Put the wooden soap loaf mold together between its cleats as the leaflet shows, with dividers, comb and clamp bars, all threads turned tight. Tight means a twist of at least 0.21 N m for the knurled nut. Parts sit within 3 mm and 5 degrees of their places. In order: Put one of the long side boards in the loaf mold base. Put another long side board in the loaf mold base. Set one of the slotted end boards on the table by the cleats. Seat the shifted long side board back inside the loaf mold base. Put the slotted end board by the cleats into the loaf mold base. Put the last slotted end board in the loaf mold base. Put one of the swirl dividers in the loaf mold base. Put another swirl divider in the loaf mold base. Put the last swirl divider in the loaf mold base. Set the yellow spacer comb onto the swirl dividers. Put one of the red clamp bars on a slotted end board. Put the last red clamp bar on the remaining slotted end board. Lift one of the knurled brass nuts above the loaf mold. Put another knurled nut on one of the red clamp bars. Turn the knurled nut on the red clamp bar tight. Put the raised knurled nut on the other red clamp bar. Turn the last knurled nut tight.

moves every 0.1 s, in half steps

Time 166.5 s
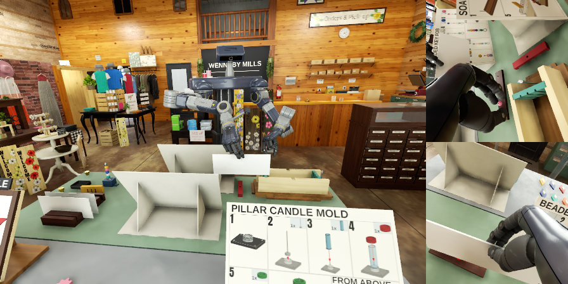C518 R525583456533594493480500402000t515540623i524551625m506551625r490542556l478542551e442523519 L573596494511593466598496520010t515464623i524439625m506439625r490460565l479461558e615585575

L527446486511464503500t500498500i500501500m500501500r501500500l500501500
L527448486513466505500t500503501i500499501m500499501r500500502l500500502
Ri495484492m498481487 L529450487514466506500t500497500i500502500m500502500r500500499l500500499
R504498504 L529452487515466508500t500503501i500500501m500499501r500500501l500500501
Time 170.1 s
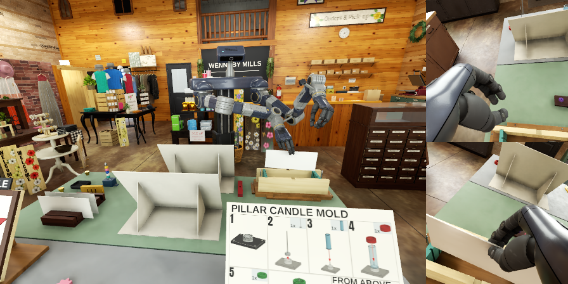C518 R597595494531594484484489402000t515540623i522552625m506551624r490542556l478542551e511533515 L614554474467594490469500595013t515467625i524439625m506439626r490460566l478461560e624560561

hold
L497498503500498500500
R497502503
R496506501497496500500
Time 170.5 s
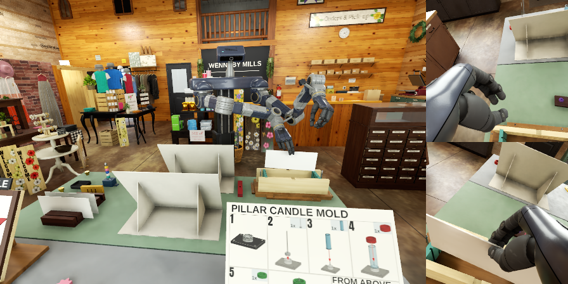C518 R597596494531594484484489402000t515540623i522552625m506551624r490542556l478542551e511534515 L614554474467594489468500595013t515467625i524439625m506439626r490460566l478461560e624560561

R496510501494492500500
R496512501496490501500
R496508501497492500500
R496504501
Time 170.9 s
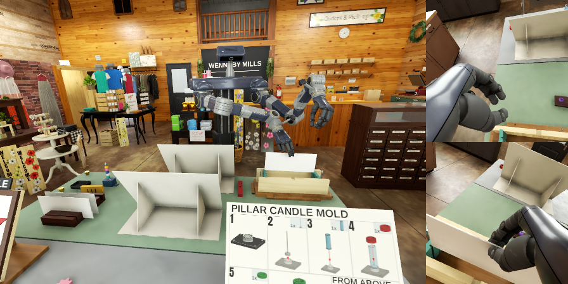C518 R597598494532593483490486402000t515540623i522552625m506551624r490542556l478542551e509535514 L614554474467594489468500595013t515467625i524439625m506439626r490460566l478461560e624560561

hold
hold
R499500501
R499504501
R501506501t503534481
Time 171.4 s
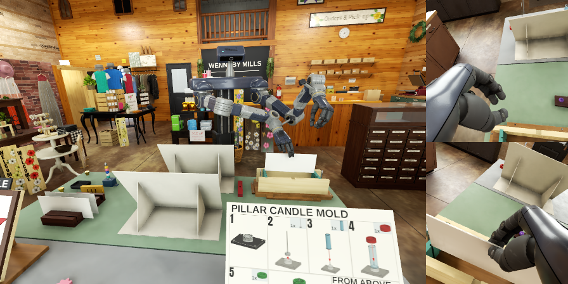C518 R597599494532593483490486402000t515540623i522552625m506551624r490542556l478542551e509535514 L614554474467594489468500595013t515467625i524439625m506439626r490460566l478461560e624560561

R504504502
R504504502
R499506501499498496500
R493510501
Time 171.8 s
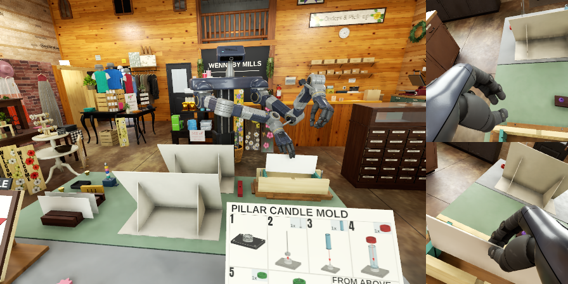C518 R598601494533593483490485402000t515540623i521552625m506551624r490542556l478542551e510537514 L614554474467594489468500595013t515467625i524439625m506439626r490460566l478461560e624560561

R489512502
R491508502
hold
R497500503
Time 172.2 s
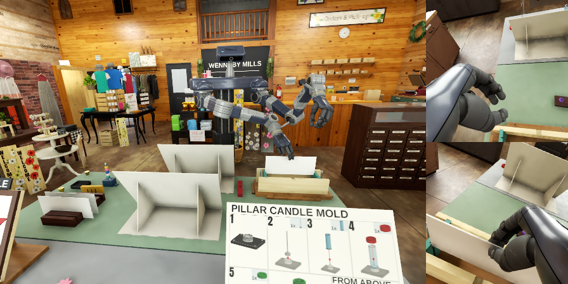C518 R597603494534592483491485402000t515540623i521552625m506551624r490542556l478542551e509538514 L614554474467594489468500595013t515467625i524439625m506439626r490460566l478461560e624560561

Re504498502
hold
hold
R496506501
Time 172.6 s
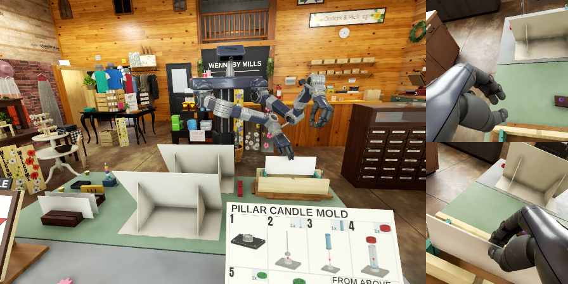C518 R597603494534593483490485402000t515540623i521552625m506551624r490542556l478542551e509537514 L614554474467594489468500595013t515467625i524439625m506439626r490460566l478461560e624560561

R497516500
R497526500t502533481i498483492
R497530503e507518505
R497534503e507514505
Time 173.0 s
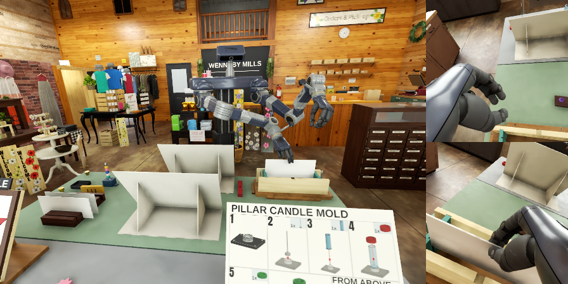C518 R597607493534593483490485402000t515540623i521552625m506551624r490542556l478542551e509541515 L614554474467594489468500595013t515467625i524439625m506439626r490460566l478461560e624560561

R499536501
R497534503
R497532503
R497528503
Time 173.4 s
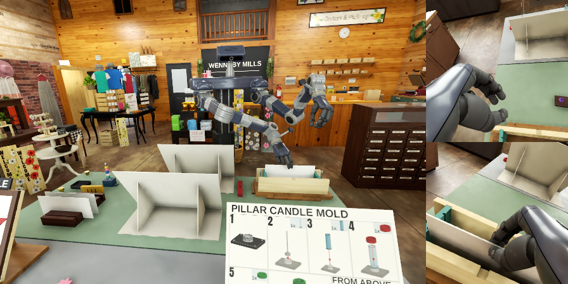C518 R597616494534593483491485402000t514540623i521552625m506551624r490542556l478542551e511545516 L614554474467594489468500595013t515467625i524439625m506439626r490460566l478461560e624560561

R496520501
R497508500
hold
R497500503
hold
